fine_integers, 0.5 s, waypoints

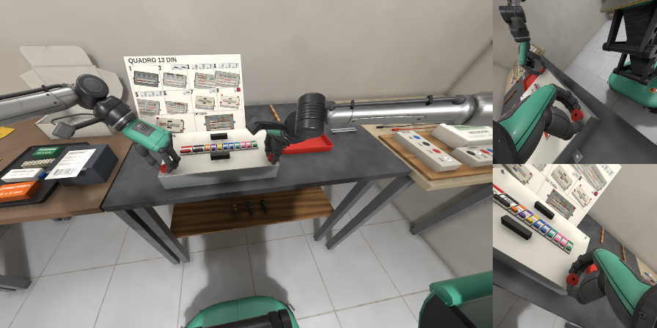R 497 -157 78, -1 1 -100, 100 0 -1, 19, tips 14 30 124, 24 64 125, 6 64 124, -10 43 56, -22 42 51. L 497 165 78, 0 0 -100, 32 95 0, 19, tips 16 -30 124, 23 -64 125, 6 -65 125, -10 -43 56, -22 -42 51. Base. Head -9 38. Camera 143 -13 426, 69 -12 -72, -15 -99 2
49663,-15658,7835,-22136,-22061,-55,1927,1428,2959,12374,2360,6358,12508,634,6414,12450,-1001,4294,5566,-2201,4206,5057,49667,16456,7797,5140,30992,0,1920,1590,-3030,12371,2332,-6429,12483,587,-6471,12510,-998,-4325,5583,-2199,-4189,5077,0,0,0,-1553,6649

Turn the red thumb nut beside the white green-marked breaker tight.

49778,-15690,7797,-30717,-6330,-88,437,1641,4375,11965,2257,5816,12360,612,5786,12214,-1033,4237,5590,-2132,4125,5120,49689,16466,7841,21508,22885,-6,426,1395,-4427,11972,2245,-5859,12327,587,-5798,12274,-1036,-4278,5595,-2139,-4148,5084,-12,3,1,-1539,6639
